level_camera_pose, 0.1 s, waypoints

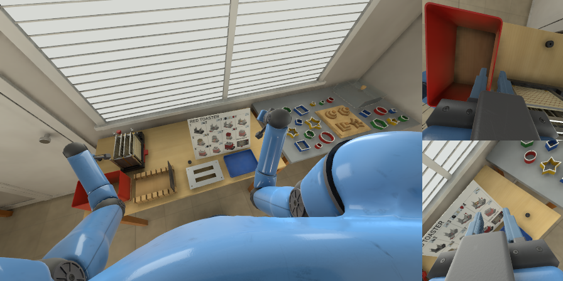R 274 544 506, 11 73 68, 92 19 -35, 40. L -631 736 284, -25 97 -7, -27 0 96, 24. Base. Camera 914, 0 83 56, 100 0 0
R568636376511573568592519465040 L342684321475597493473500596024 B500500500

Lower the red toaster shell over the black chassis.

R568636377511573567592518465040 L343689322475597493474500596024
